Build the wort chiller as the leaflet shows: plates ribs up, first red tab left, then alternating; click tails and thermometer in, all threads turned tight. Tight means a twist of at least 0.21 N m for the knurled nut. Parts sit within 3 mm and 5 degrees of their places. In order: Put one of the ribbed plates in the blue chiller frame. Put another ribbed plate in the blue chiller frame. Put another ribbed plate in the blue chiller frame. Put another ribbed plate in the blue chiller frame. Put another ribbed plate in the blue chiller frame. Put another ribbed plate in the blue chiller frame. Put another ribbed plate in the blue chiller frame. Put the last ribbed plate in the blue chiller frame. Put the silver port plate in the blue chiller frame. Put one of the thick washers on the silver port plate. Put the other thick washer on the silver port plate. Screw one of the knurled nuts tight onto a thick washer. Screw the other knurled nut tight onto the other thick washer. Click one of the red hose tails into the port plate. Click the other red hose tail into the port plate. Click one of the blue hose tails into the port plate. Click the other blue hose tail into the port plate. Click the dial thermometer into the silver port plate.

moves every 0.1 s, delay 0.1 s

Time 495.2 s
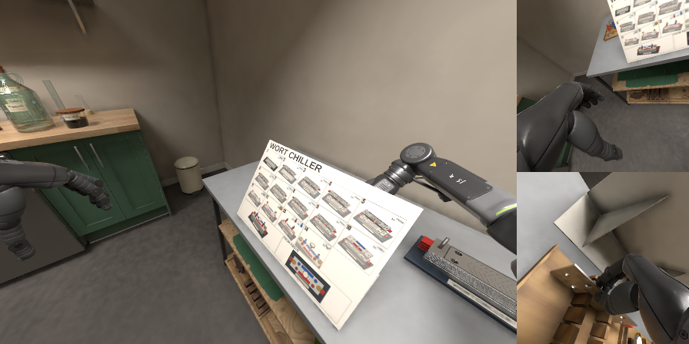C531 R579600353481594528416500445000t515540624i524553625m507553625r490541558l479540553e607557280 L421553300500600501465501406088t515505624i521402625m504401626r488401622l472401605e363549236 E501518

R500470499
R501456499r500501499l500501499
R506451490500502500500
R514457476500506501500
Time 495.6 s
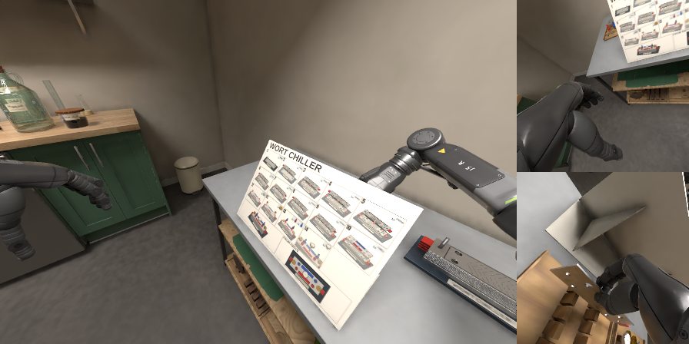C531 R579587353481594528416500445000t515540624i524553624m507553625r490542557l478541552e607553281 L421553300500600501465501406088t515505624i521402625m504401626r488401622l472401605e363549235 E501518

R525469460499510502500r499501499l500501499e540492458
R533480449499514502500
R536487443498515502500
R535490442498516503500
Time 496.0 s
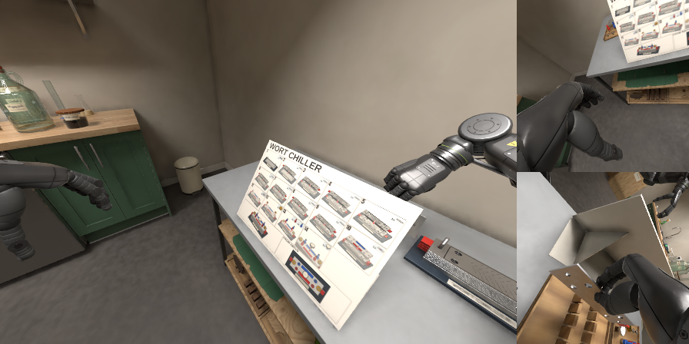C531 R590576337485594530409498459000t515540624i524553625m507553625r490543556l478542551e620549266 L421553300500600501465501406088t515505624i521402625m504401626r488401622l472401605e363549235 E501518

R533489441498517503500
R530489440497518503500
R518487440497521503500
R500485442497525504500
